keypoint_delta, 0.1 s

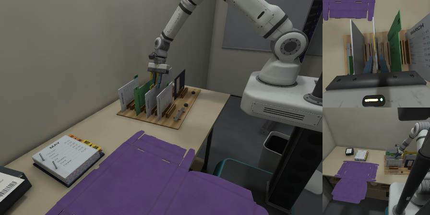R -41 382 885, -17 91 -39, -91 0 41, 17. Base. Camera 535, -1 51 86, 100 3 0

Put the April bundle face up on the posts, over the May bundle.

R500521500500501500500501500
